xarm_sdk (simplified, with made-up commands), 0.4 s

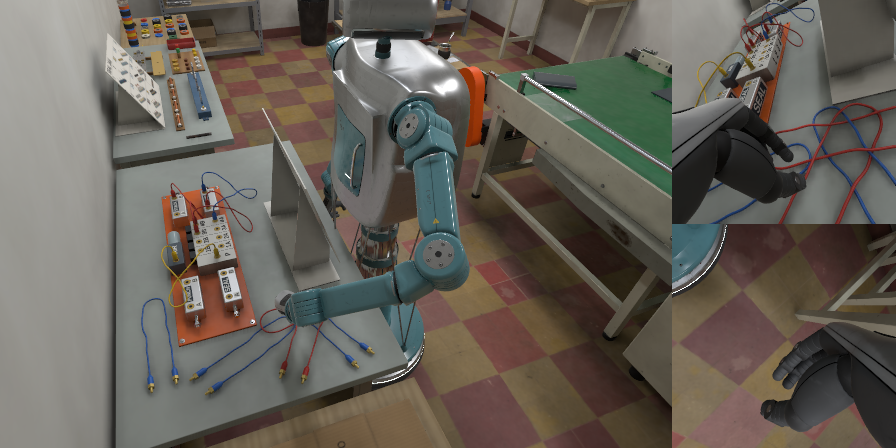R -21 -415 523, -68 -22 -70, 73 -11 -67, 25, tips 15 27 124, 21 67 125, 4 67 126. L 376 321 871, -19 -9 -98, -48 88 1, 8, tips 15 -30 125, 16 -63 126, 6 -44 74. Base. Camera 533 984 1795, -27 -70 -67, -94 34 2
right.set_servo_cartesian([-21.4, -415.5, 523.2, -136.1, 13.7, 94.2])
right.set_gripper_position(221)
right.move_thumb(15.1, 26.8, 124.1)
right.move_index(21.1, 66.5, 125.2)
right.move_middle(4.2, 67.2, 125.6)
left.set_servo_cartesian([376.2, 320.5, 871.4, 179.3, -12.3, -151.4])
left.set_gripper_position(72)
left.move_thumb(15.0, -30.1, 124.7)
left.move_index(15.7, -62.9, 125.6)
left.move_middle(6.2, -43.6, 74.4)
base.move(0.0, 0.0, 0.0)

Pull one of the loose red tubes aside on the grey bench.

right.set_servo_cartesian([-21.6, -415.2, 523.4, -136.1, 13.7, 94.2])
right.set_gripper_position(224)
right.move_thumb(15.2, 26.7, 124.2)
right.move_index(21.0, 66.7, 125.3)
right.move_middle(4.2, 67.4, 125.0)
left.set_servo_cartesian([402.4, 304.4, 865.9, 179.6, -5.6, -167.4])
left.set_gripper_position(74)
left.move_thumb(14.9, -30.2, 124.7)
left.move_index(15.7, -63.2, 125.4)
left.move_middle(6.1, -43.5, 74.7)
